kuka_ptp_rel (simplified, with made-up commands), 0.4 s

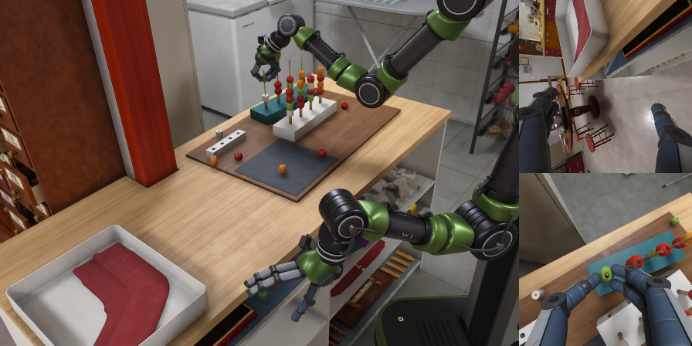R joints 37 30 92 21 -82 112, 602 -615 181, 15 -45 -88, -91 -41 5, 11, tips 0 -14 145, 12 16 146, -12 13 146. L joints 15 5 113 0 -104 0, 593 352 102, 78 20 -60, -58 -15 -80, 126, tips 0 75 145, 12 -74 147, -12 -74 147. Torso joints 636. Base. Camera 581 1011 861, 3 -83 -56, -100 0 -6

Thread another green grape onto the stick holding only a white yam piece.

R: PTP_REL {A1 -0.04, A2 -1.91, A3 -3.09, A4 0.36, A5 4.65, A6 -1.87}
R: GRIP(0.0)
